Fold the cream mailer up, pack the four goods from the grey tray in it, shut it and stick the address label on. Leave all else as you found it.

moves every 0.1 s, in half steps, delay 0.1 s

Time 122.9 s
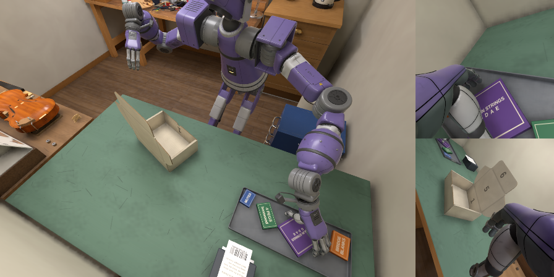C553 R416631463482597483518486403065t515507624i521587625m504586626r488587622e439643537 L583681285500600499454501589096t515522618i521384618m504383619r487383615e607613372

L501514498
hold
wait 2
Lt500495503i500506503m500505503r500504503
hold
Li500505503m500505503r500504503
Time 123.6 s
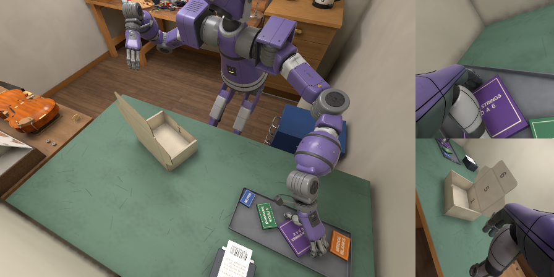C553 R416631463482597483518486403065t515507624i521587625m504586626r488587622e439643537 L583683285500600499454501589096t515522618i521385619m504384620r487383616e606614372

Lt500493503i500503502m500505503r500505503
Li500503502m500505503r500505503
Li500504503m500506503r500505503
Lt500496502i500504503m500507502r500505502
Lt500495502m500507502r500506501
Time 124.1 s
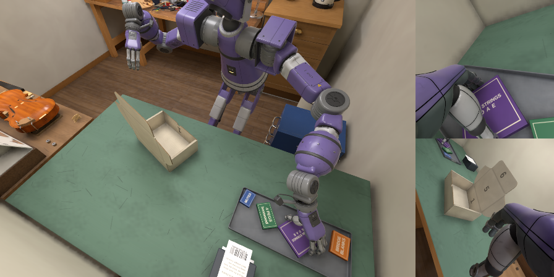C553 R416631463482597483518486403065t515507624i521587625m504586626r488587622e439643537 L583683285501600498454502589096t515514622i521391623m504389624r487391621e606614372

L499504502t500500499i500500499m500507501r500506500
Lt500500499r500499500
Lm500505500
Lt499500500
Lt500501500m500502501
